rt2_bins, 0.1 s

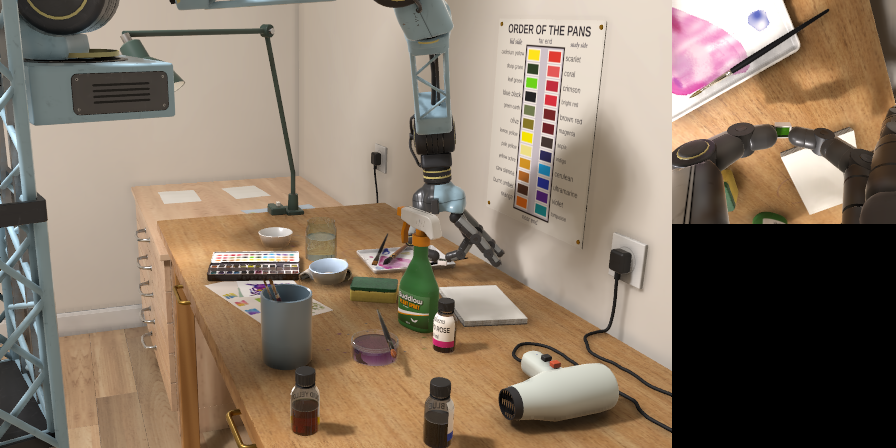R 806 -37 50, 9 -8 -99, 65 -75 12, 11, tips 0 -20 158, 30 118 163, 0 15 161, -30 115 164. Base. Camera -241 -1180 566, 53 80 -27, 83 -55 1

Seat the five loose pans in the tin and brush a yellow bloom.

0 116 137 132 129 128 116 255 128 128 128 128 128 128 128 128 128 128 128 128 128 128 128
